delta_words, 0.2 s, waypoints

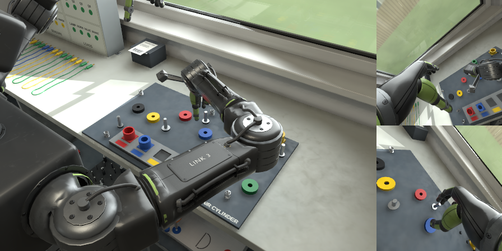R 20 620 801, -1 100 0, 24 1 97, 51, tips 15 14 124, 24 80 126, 6 80 125, -10 40 66, -22 39 59. L -117 283 785, 0 100 0, -61 0 -79, 96, tips 15 12 123, 21 -106 124, 4 -106 125, -13 -107 122, -28 -104 102. Base. Camera 709, -2 65 76, 100 2 0

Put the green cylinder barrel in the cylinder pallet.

R right 51 away 12 cw 1 open 1t500500500i500501500m500500500r500500500l500500500 L right 0 B500500500
